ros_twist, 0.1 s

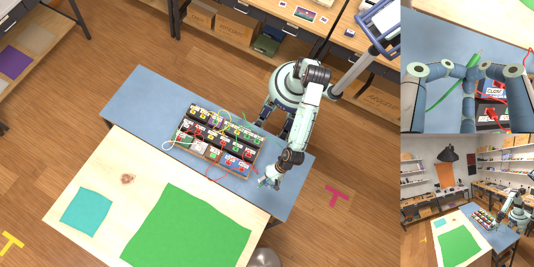R 612 88 133, 40 -16 -90, -20 -98 8, 1, tips 0 -9 133, 5 3 130, -8 7 133. Base. Camera 1089 -24 1626, -34 -18 -92, -51 86 2

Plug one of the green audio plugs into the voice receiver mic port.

twist: {linear: {x: -0.006, y: -0.120, z: 0.033}, angular: {x: 0.31, y: 0.19, z: -0.65}}
gripper: {position: 0.004}
thumb: {thumb_x: 0.000, thumb_y: 0.011, thumb_z: -0.010}
index: {index_x: 0.000, index_y: 0.000, index_z: 0.000}
middle: {middle_x: 0.005, middle_y: -0.004, middle_z: -0.010}
cmd_vel: {linear: {x: 0.000, y: 0.000}, angular: {z: 0.00}}
